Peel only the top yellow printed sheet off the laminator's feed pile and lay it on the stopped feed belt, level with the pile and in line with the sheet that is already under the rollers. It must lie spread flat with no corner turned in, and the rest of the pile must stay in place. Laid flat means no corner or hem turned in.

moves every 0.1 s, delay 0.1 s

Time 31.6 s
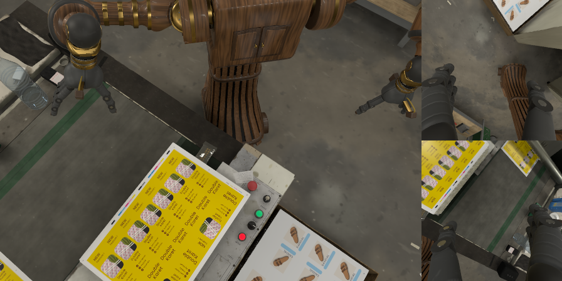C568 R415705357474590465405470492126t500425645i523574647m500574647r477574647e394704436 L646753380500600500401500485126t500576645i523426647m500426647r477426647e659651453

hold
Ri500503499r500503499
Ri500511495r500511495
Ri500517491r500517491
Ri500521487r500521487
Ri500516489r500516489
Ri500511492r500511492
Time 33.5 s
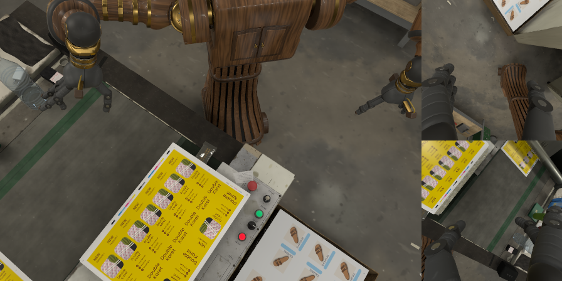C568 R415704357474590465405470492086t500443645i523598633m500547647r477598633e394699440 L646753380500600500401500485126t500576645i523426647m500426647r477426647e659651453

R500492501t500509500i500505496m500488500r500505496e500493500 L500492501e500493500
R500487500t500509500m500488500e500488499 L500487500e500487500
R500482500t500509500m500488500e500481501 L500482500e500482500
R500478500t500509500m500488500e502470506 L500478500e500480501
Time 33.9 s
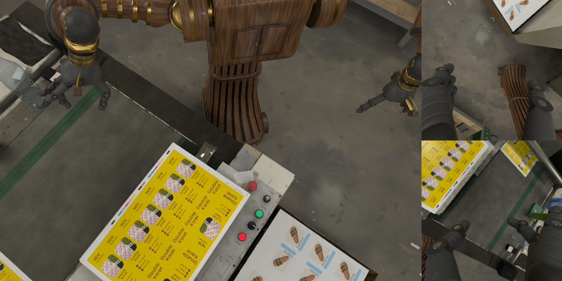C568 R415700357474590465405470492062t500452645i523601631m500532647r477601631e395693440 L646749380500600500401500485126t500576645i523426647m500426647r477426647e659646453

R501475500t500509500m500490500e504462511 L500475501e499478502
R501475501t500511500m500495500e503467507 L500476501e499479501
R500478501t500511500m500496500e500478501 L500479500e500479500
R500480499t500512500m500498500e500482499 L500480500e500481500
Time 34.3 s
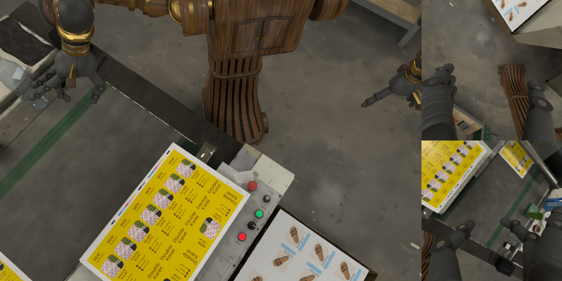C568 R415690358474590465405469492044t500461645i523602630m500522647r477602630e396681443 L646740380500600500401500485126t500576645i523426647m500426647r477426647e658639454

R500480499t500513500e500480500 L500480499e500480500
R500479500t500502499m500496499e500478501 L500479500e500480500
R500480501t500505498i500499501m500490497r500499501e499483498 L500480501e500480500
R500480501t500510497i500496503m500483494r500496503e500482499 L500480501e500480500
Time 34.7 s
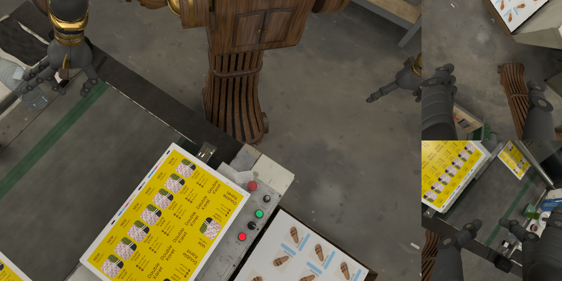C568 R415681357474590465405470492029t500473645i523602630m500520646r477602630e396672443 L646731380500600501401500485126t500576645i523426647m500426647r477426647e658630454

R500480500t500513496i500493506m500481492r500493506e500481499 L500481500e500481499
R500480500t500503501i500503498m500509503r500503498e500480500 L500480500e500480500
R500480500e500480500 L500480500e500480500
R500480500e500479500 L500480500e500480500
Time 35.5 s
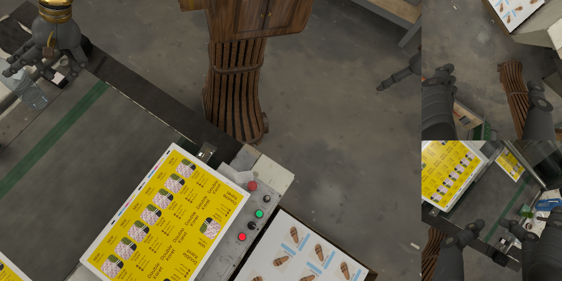C568 R415663357474590465405470492024t500478645i523601631m500520647r477601631e396652443 L646712380500600500401500485126t500576645i523426647m500426647r477426647e658610454

R500480500e500480499 L500480500e500480500
R500482500e498487496 L500482500e501481499
R500486500e495503486 L500487500e502483497
R500492500e496505488 L500492500e502489498
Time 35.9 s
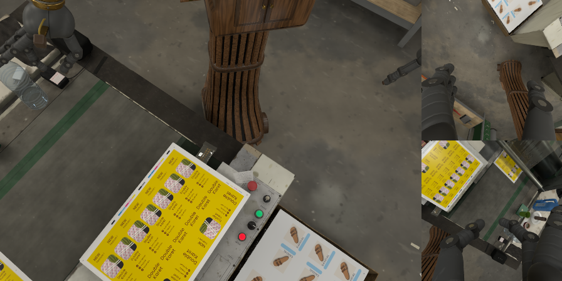C568 R415654357474590465405470492024t500478645i523601631m500520647r477601631e395648440 L646704380500600500401500485126t500576645i523426647m500426647r477426647e659602453

Re499501496
hold
L500499501
R500498502
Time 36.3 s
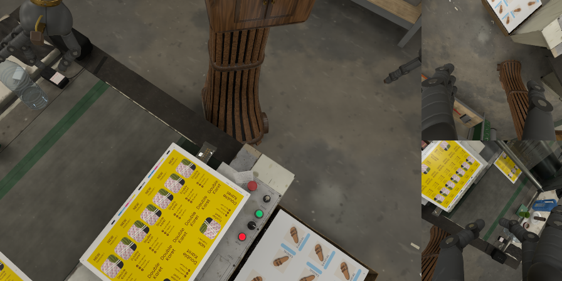C568 R415654357474590465405470492024t500478645i523601631m500520647r477601631e394648439 L646703380500600500401500485126t500576645i523426647m500426647r477426647e659601453

hold
hold
R501501499500500499500
R502504497500501498500
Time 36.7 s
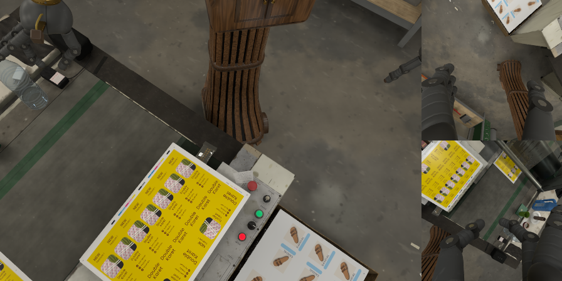C568 R415653357474590465405470492024t500478645i523601631m500520647r477601631e394648440 L646703380500600500401500485126t500576645i523426647m500426647r477426647e659600453

R504507495500501496500
R507511493501501494500
R509514490501502493500
R511518489501503491500
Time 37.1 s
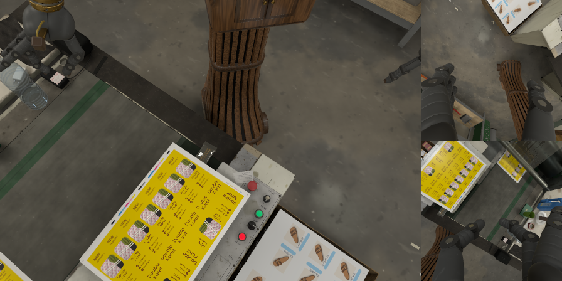C568 R418657355480592466403477493024t500478645i523601631m500520647r477601631e394650437 L646703380500600500401500485126t500576645i523426647m500426647r477426647e659600453

R514521488502504488500
R516525485503505486500
R518529485504507485500
R521531486504508483500
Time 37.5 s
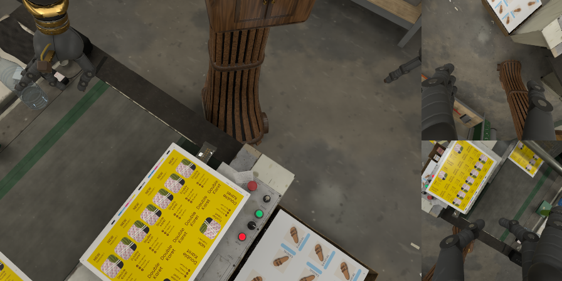C568 R424666350493595470400492499024t500478645i523601631m500520647r477601631e394653434 L646703380500600500401500485126t500576645i523426647m500426647r477426647e659600453

R523533486505509482500e500523486
R525537486507511480500e501518489
R526539487509513479500e501522491
R527540489511515478500e502527491
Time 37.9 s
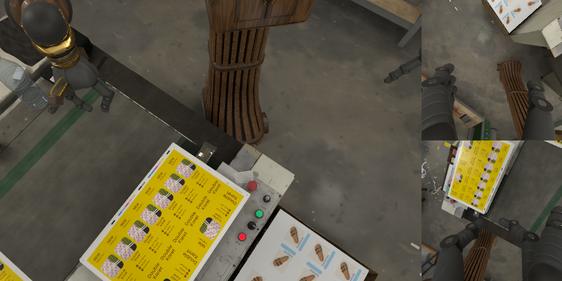C568 R436684343519596479404523517025t500478645i523601631m500520647r477601631e395664427 L646703380500600500401500485126t500576645i523426647m500426647r477426647e659600453

R528541491513517477500e503528493
R529543492515519476500e503530495
R529544493517521475500e504531497
R531542493519523473500e504534500
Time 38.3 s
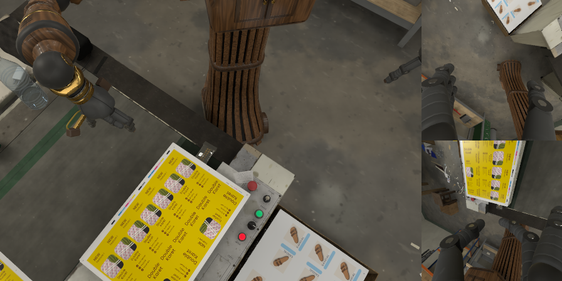C568 R449703339549587489427547549025t500478645i523601631m500520647r477601631e396678424 L646703380500600500401500485126t500576645i523426647m500426647r477426647e659600453

R534535491519525469500
R536520486517524466500
R533500479511522466500
R527483474506520467500
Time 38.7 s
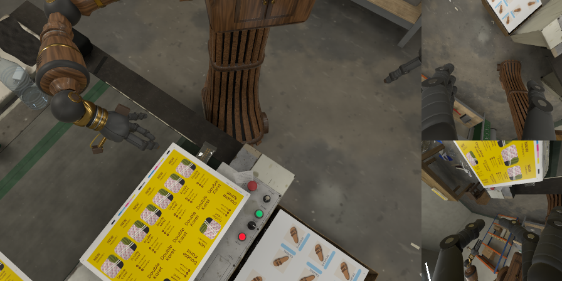C568 R465715334581558486476553581025t500478645i523601631m500521647r477601630e399693425 L646703380500600500401500485126t500576645i523426647m500426647r477426647e659600453

R519472470503520468500
R511467468502520469500
R502467467503521470500
R493470465504522470500
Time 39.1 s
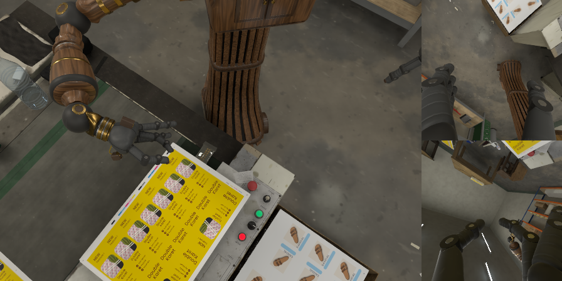C568 R472704322591522465521549585025t500478645i523601630m500521647r477601630e401699426 L646703380500600500401500485126t500576645i523426647m500426647r477426647e659600453

R485475465506522470500
R478482466509521471500
R473490468511521472500
R470498470513521472500
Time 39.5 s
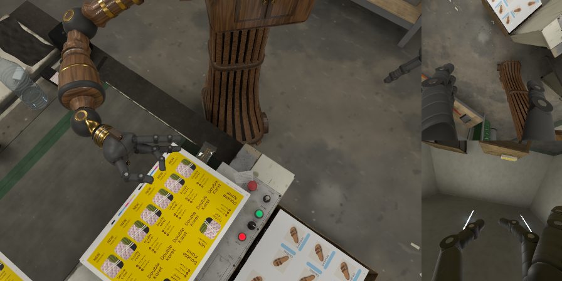C568 R466693306577489437564519575025t500478645i523601630m500521647r477601630e404706426 L646703380500600500401500485126t500576645i523426647m500426647r477426647e659600453

R468508473515521473500
R467516476516520475500
R469524480517518476500
R472530484519516477500
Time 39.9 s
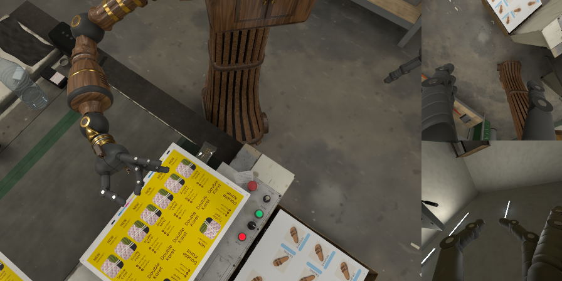C568 R449698292543481412582468547025t500478645i523601630m500521647r477601630e408714428 L646703380500600500401500485126t500576645i523426647m500426647r477426647e659600453

R475536487520515479500
R479540492520514480500
R484543496520512480500
R489544500520510481500
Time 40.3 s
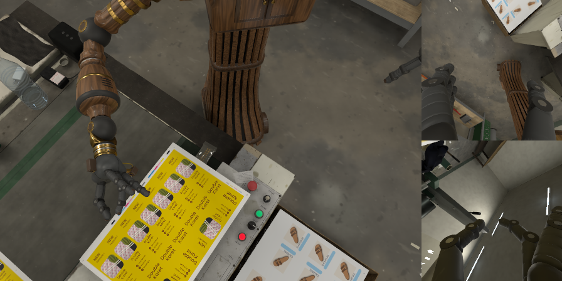C568 R438716287519500402572432514025t500478645i523601630m500521647r477601630e412719429 L646703380500600500401500485126t500576645i523426647m500426647r477426647e659600453

R494545504520509483500
R497543507520507484500
R500541509519506484500
R503538510517506485500
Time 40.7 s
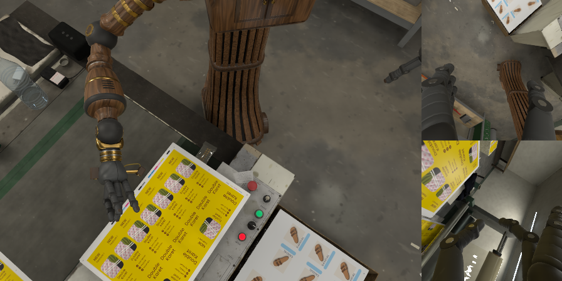C568 R435736289510526404551416483025t500478645i523601630m500521647r477601630e415723430 L646703380500600500401500485126t500576645i523426647m500426647r477426647e659600453

R505535511516505485500
R506531511515504486500
R506527510514504487500
R506523510513504488500
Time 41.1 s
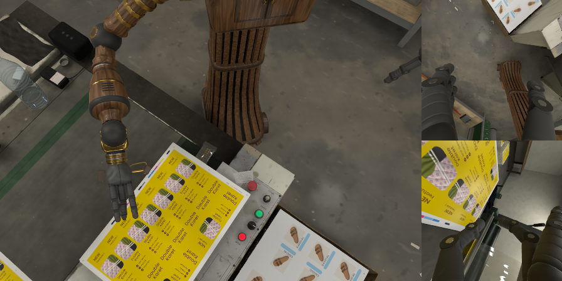C568 R438752294511545412530414459025t500478645i523601630m500521647r477601630e418727430 L646703380500600500401500485126t500576645i523426647m500426647r477426647e659600453

R506519509511503490500
R506515508508502492500
R505511506506502493500
R504508505505501495500
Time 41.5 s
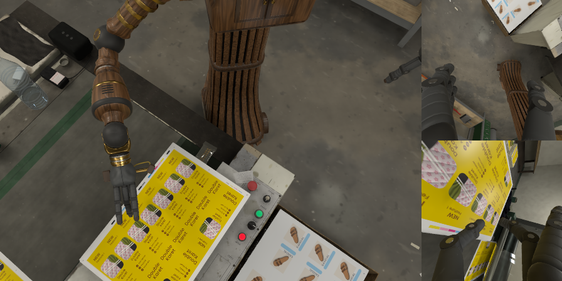C568 R440759298514555418516417447025t500478645i523601630m500521647r477601630e419728430 L646703380500600500401500485126t500576645i523426647m500426647r477426647e659600453

R502504503503501497500
hold
hold
R501509500
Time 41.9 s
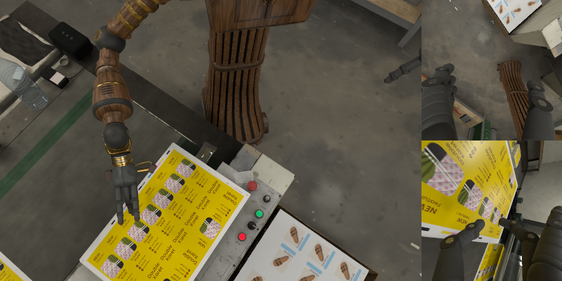C568 R441762299515559420511419442025t500478645i523601630m500521647r477601630e419728430 L646703380500600500401500485126t500576645i523426647m500426647r477426647e659600453

R502517500
R502517500
R502513500
R501510500
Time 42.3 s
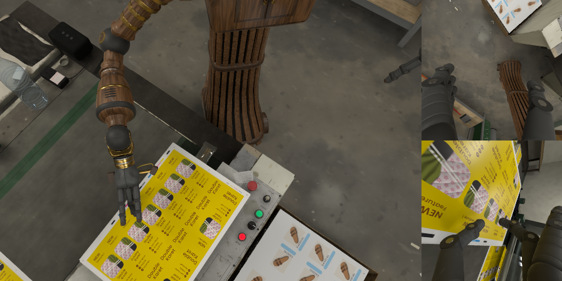C568 R442768299515559420511419442025t500478645i523601630m500521647r477601630e423731430 L646703380500600500401500485126t500576645i523426647m500426647r477426647e659600453

R500507500
R499504500
R500503500
R500503500
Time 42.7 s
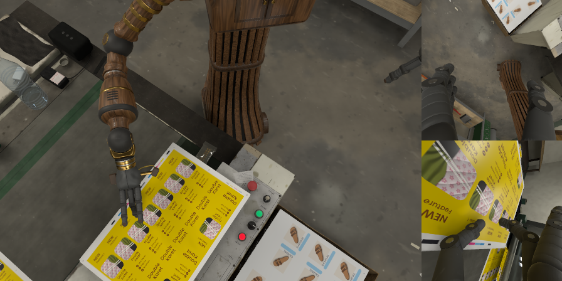C568 R442771299515558420511419443023t500479644i523601630m500521647r477601630e425733430 L646703380500600500401500485126t500576645i523426647m500426647r477426647e659600453

hold
Rt500497501
hold
R500501500t500496502
R500497500t500495502
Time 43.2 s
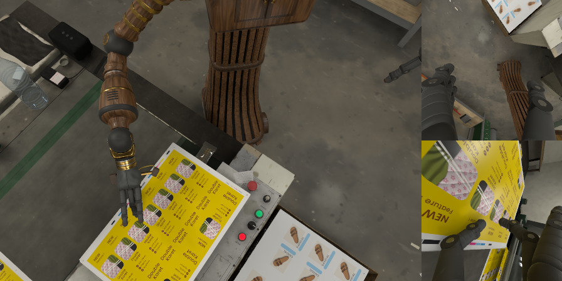C568 R442771299515559420511419443023t500480644i523601630m500521647r477601630e425733431 L646703380500600500401500485126t500576645i523426647m500426647r477426647e659600453

R499493500
R500494500t500496501
R500497500t500499500
Rt500501499
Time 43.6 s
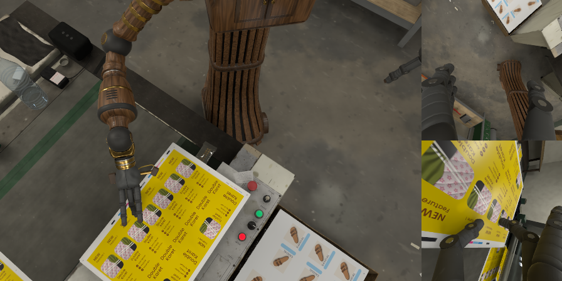C568 R442769299515559420511419442027t500476646i523601630m500521647r477601630e423732430 L646703380500600500401500485126t500576645i523426647m500426647r477426647e659600453

R500499500t500502499
hold
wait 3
R500501500
R500503500
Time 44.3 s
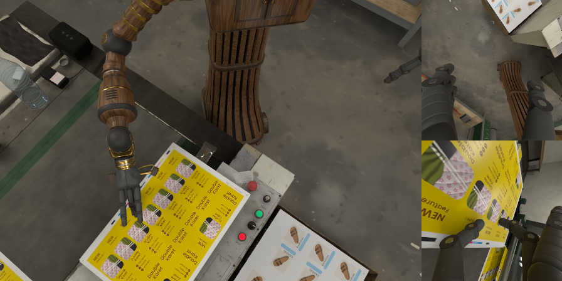C568 R442769299515559420511419442025t500477645i523601630m500521647r477601630e424732430 L646703380500600500401500485126t500576645i523426647m500426647r477426647e659600453

R500503500
R499503501
R495502504
R490501507
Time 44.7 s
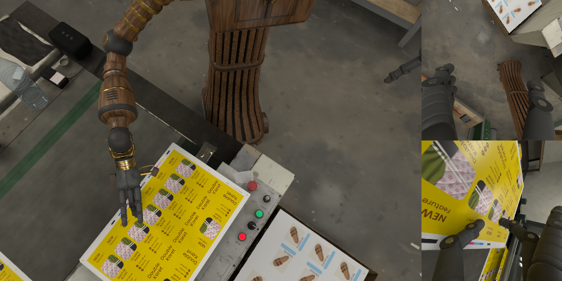C568 R442771299515558420511419443024t500479645i523601630m500521647r477601630e423732431 L646703380500600500401500485126t500576645i523426647m500426647r477426647e659600453

R488500509
R488500509
R488500508t500498501
R489500507
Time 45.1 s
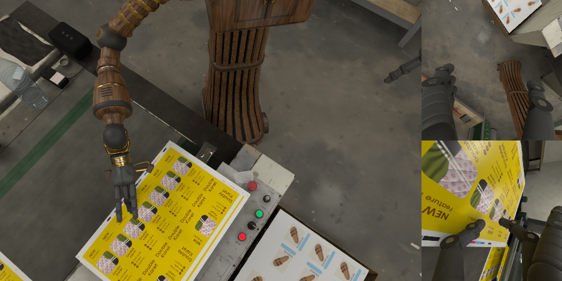C568 R437771302515559420511419442024t500479644i523601630m500521647r477601630e419729434 L646703380500600500401500485126t500576645i523426647m500426647r477426647e659600453

R493500505
R498500502
Rt500498501
Rt500497501
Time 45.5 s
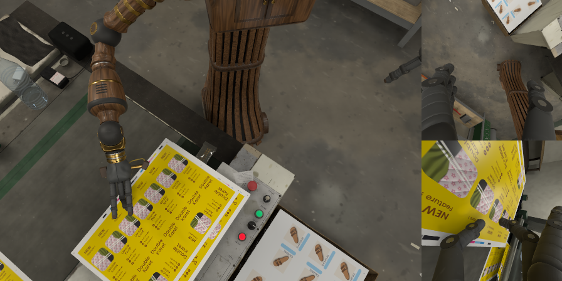C568 R434771304515558420511419443024t500479645i523601630m500521647r477601630e416726435 L646703380500600500401500485126t500576645i523426647m500426647r477426647e659600453

hold
R499497500
R497495502
R488495509t500498500
R478497516t500500499
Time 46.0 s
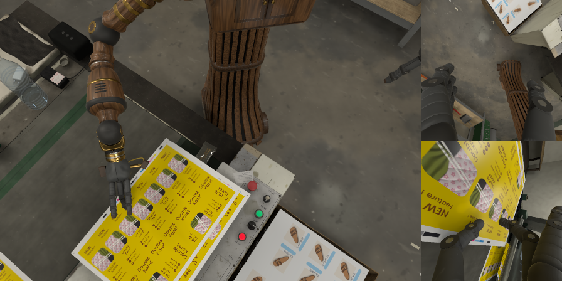C568 R433770305515559420511419442026t500477646i523601630m500521647r477601630e415725436 L646703380500600500401500485126t500576645i523426647m500426647r477426647e659600453

R475500519t500501499
R478504519
R486511514t500501500
R494516508
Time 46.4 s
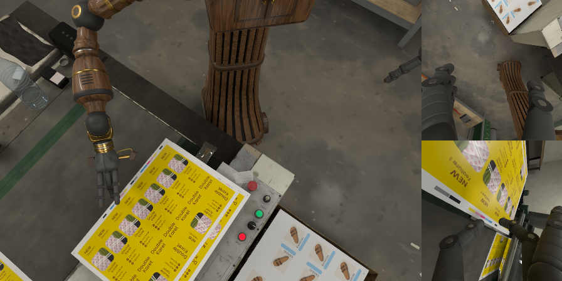C568 R423771313515559420511419443026t500477645i523601630m500521647r477601630e405712440 L645702381500600500401500485126t500576645i523426647m500426647r477426647e659600453

R501515503
R507512500
R511506496
R512501493t500504500m500495500
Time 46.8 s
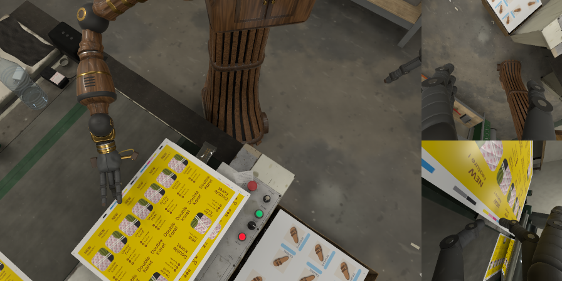C568 R425777314515559420511419442025t500478645i523601630m500521647r477601630e408716442 L646703380500600500401500485126t500576645i523426647m500426647r477426647e659600453

R510499493t500505500m500494500
R507500495t500505500
Rt500505500m500494500
R501499500t500505500m500494500
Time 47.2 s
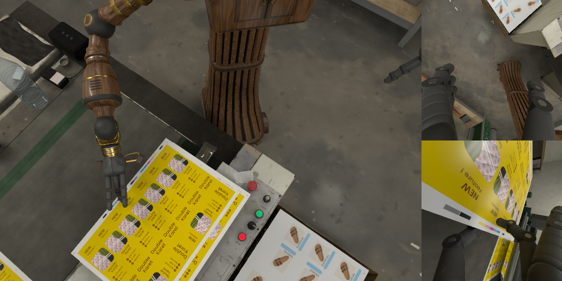C568 R428777311515559420511419443015t500482645i523601630m500515647r477601630e412722441 L646703380500600500401500485126t500576645i523426647m500426647r477426647e659600453

Rt500505500m500494500
R500498500t500505500m500494500
Rt500505500m500494500
Rt500505500m500494500
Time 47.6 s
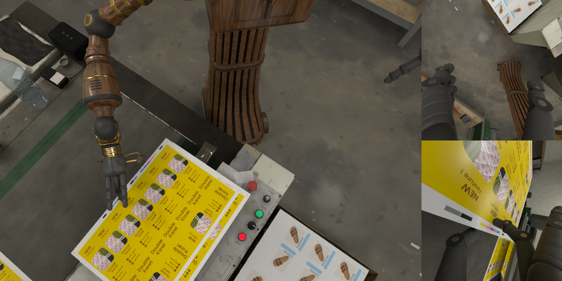C568 R428776311515559420511419443003t500487645i523601630m500509647r477601630e412722441 L646703380500600500401500485126t500576645i523426647m500426647r477426647e659600453

R500499500t500505500m500493499
Rt500506500m500493499
R500499501t500506499
R499498501t500506497i500501499m500489495r500501499
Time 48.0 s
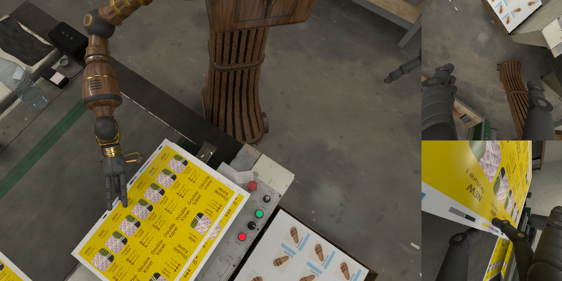C568 R428776311515559420511419443000t500490646i523601630m500507649r477601630e411721441 L646703380500600500401500485126t500576645i523426647m500426647r477426647e659600453

R497496503t500515493i500499501m500475487r500499501
R494493506t500522488i500495504m500465478r500495504
R491488509t500524486i500493506m500463475r500493506
R490485510i500493506r500493506
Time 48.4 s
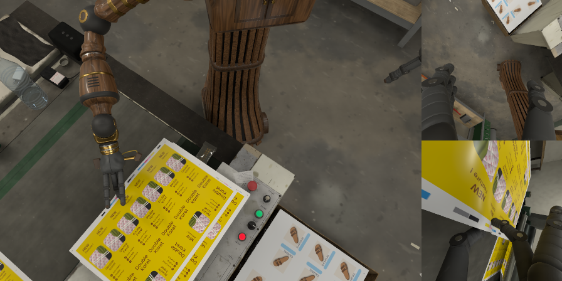C568 R426773314515558420511419443000t500491646i523597634m500505648r477597634e406715442 L646703380500600500401500485126t500576645i523426647m500426647r477426647e659600453

R495489506i500494505r500494505
R498496502t500523487i500495504r500494504
Ri500496503
Rr500498501
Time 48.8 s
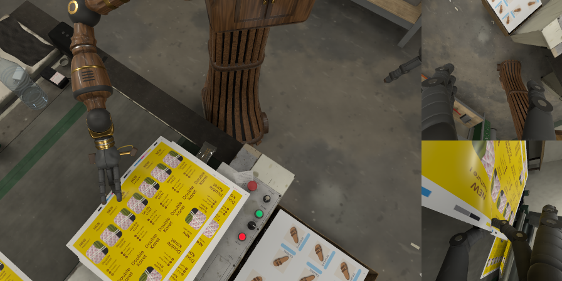C568 R424770315515559420511419443000t500492645i523590639m500505648r477589640e403709442 L646703380500600500401500485126t500576645i523426647m500426647r477426647e659600453

Rr500496502
Rr500495503
R500497501497499499500r500495503
R498491502492498498500r500495502
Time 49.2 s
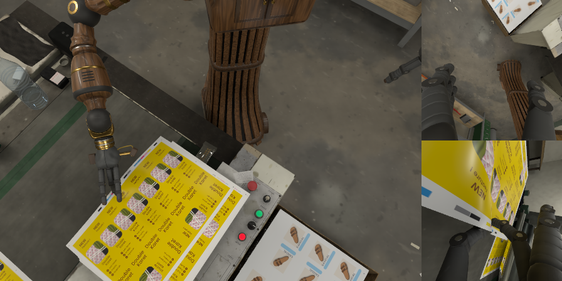C568 R424770315515558420511419443000t500492645i523589640m500505648r477586642e403709442 L646703380500600500401500485126t500576645i523426647m500426647r477426647e659600453

R497486503489497498500r500497501
R497484504488497497500r500497501
R497483505487497496500r500496502
R495484506487498497500
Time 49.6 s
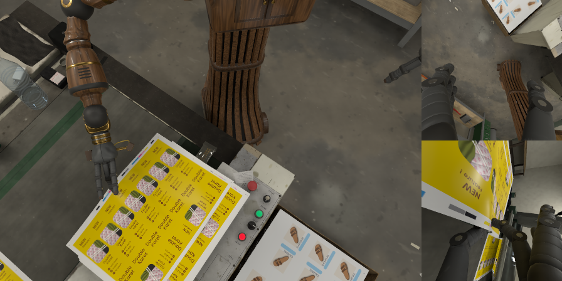C568 R423763316522541411509409460000t500492645i523589640m500504648r477580644e399700444 L646703380500600500401500485126t500576645i523426647m500426647r477426647e659600453

R492485507487499497500
R491485507487499497500
R492485508488498497500
R490487510488498497500
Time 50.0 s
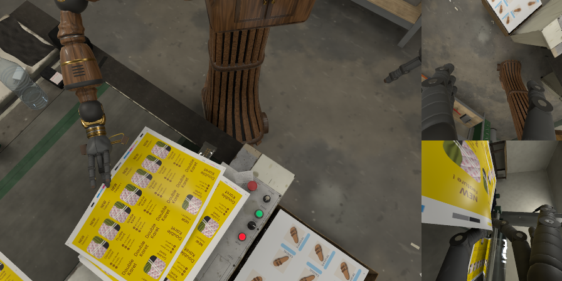C568 R419756319525523406506403478000t500492645i523589640m500504648r477578645e397694444 L646703380500600500401500485126t500576645i523426647m500426647r477426647e659600453

R488488511488498497500
R487489511488498497500
R484488513487498496500
R476487519485498495500
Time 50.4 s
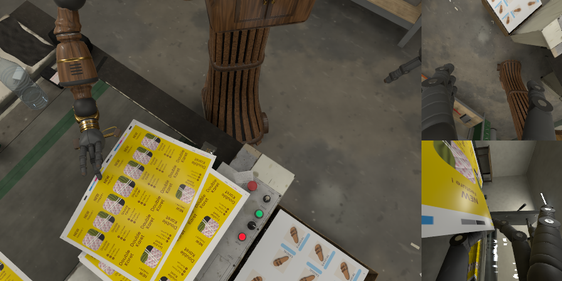C568 R414751323528506404502400494000t500492645i523589640m500504647r477578645e396693446 L646703380500600500401500485126t500576645i523426647m500426647r477426647e659600453

R476489521486498496500
R487495513492498497500
hold
R500499499
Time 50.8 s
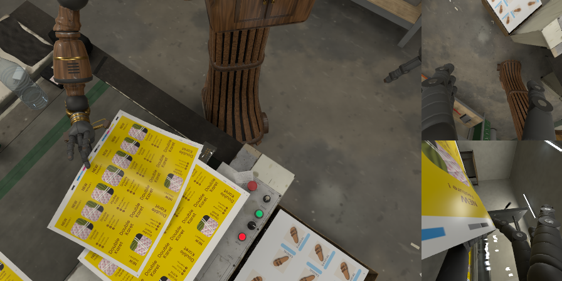C568 R407747330531490406496401509000t500492645i523589640m500504647r477578645e397697449 L645702380500600500401500485126t500576645i523426647m500426647r477426647e659600453

hold
hold
hold
hold
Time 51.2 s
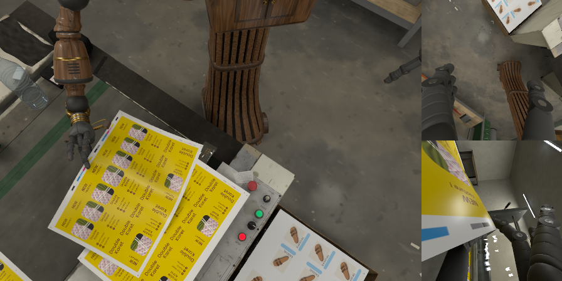C568 R407747330531490405497401509000t500492645i523589640m500504647r477578645e397697449 L646703380500600500401500485126t500576645i523426647m500426647r477426647e659600453

R485496513496502499500
R471493525493503498500
R465493531494502499500
R464496532497502499500
